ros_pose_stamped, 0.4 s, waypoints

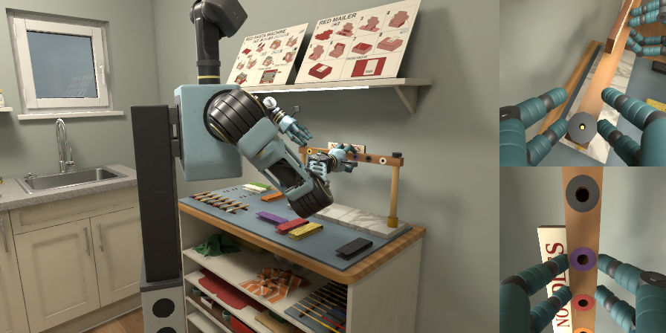R 600 184 1146, 87 50 1, 1 0 -100, 21, tips 19 -18 131, 19 19 131, -19 19 131, -19 -18 130. L 516 396 1189, 58 -50 -65, -65 -76 0, 32, tips 19 26 131, 19 -23 130, -19 -22 131, -19 22 130. Base. Camera -85 -911 1368, 25 95 -20, 96 -26 -2
right_pose: {position: {x: 0.6001, y: 0.1840, z: 1.1461}, orientation: {x: -0.610, y: 0.350, z: -0.356, w: 0.615}}
right_gripper: {position: 0.0206}
right_thumb: {thumb_x: 0.0188, thumb_y: -0.0179, thumb_z: 0.1307}
right_index: {index_x: 0.0186, index_y: 0.0189, index_z: 0.1306}
right_middle: {middle_x: -0.0186, middle_y: 0.0188, middle_z: 0.1307}
right_ring: {ring_x: -0.0186, ring_y: -0.0181, ring_z: 0.1303}
left_pose: {position: {x: 0.5155, y: 0.3964, z: 1.1892}, orientation: {x: 0.850, y: -0.316, z: 0.396, w: 0.144}}
left_gripper: {position: 0.0324}
left_thumb: {thumb_x: 0.0186, thumb_y: 0.0258, thumb_z: 0.1309}
left_index: {index_x: 0.0186, index_y: -0.0229, index_z: 0.1298}
left_middle: {middle_x: -0.0186, middle_y: -0.0225, middle_z: 0.1305}
left_ring: {ring_x: -0.0186, ring_y: 0.0222, ring_z: 0.1301}
base: {forward: 0.0000, left: 0.0000, turn_left: 0.000}

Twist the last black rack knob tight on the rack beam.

right_pose: {position: {x: 0.6006, y: 0.1844, z: 1.1421}, orientation: {x: -0.612, y: 0.350, z: -0.355, w: 0.614}}
right_gripper: {position: 0.0060}
right_thumb: {thumb_x: 0.0188, thumb_y: 0.0141, thumb_z: 0.1127}
right_index: {index_x: 0.0196, index_y: -0.0251, index_z: 0.0997}
right_middle: {middle_x: -0.0186, middle_y: -0.0251, middle_z: 0.0998}
right_ring: {ring_x: -0.0176, ring_y: 0.0280, ring_z: 0.0933}
left_pose: {position: {x: 0.5183, y: 0.3985, z: 1.1865}, orientation: {x: 0.895, y: -0.158, z: 0.411, w: 0.070}}
left_gripper: {position: 0.0433}
left_thumb: {thumb_x: 0.0186, thumb_y: 0.0298, thumb_z: 0.1309}
left_index: {index_x: 0.0186, index_y: -0.0299, index_z: 0.1308}
left_middle: {middle_x: -0.0186, middle_y: -0.0293, middle_z: 0.1315}
left_ring: {ring_x: -0.0186, ring_y: 0.0291, ring_z: 0.1311}
